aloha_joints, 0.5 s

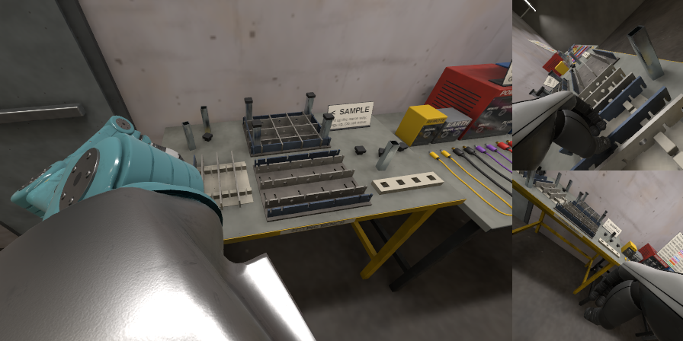R joints 106 71 -110 100 117 -51 -43, 461 -318 225, 0 1 -100, 50 87 1, 13, tips 15 33 124, 21 61 125, 5 60 125. L joints -47 41 67 65 103 -81 -90, 81 670 71, 5 -2 -100, -95 31 -5, 12, tips 15 -34 124, 21 -61 126, 5 -61 126. Torso joints 397. Base. Head 62 44. Camera 79 72 607, 34 63 -70, 88 -48 0
[-0.829, 0.722, 1.174, 1.138, 1.795, -1.412, -1.571, 0.13, 0.015, -0.034, 0.124, 0.021, -0.061, 0.126, 0.005, -0.061, 0.126, 1.853, 1.247, -1.928, 1.742, 2.047, -0.885, -0.755, 0.14, 0.015, 0.033, 0.124, 0.021, 0.061, 0.125, 0.005, 0.060, 0.125, 0.397, 0.000, 0.000, 0.000, 1.075, 0.769]

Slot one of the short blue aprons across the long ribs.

[-0.791, 0.712, 1.140, 1.100, 1.781, -1.392, -1.617, 0.13, 0.015, -0.034, 0.124, 0.021, -0.061, 0.126, 0.005, -0.061, 0.126, 1.853, 1.248, -1.928, 1.742, 2.048, -0.885, -0.755, 0.13, 0.015, 0.033, 0.125, 0.020, 0.061, 0.125, 0.005, 0.060, 0.125, 0.397, 0.000, 0.000, 0.000, 1.074, 0.769]
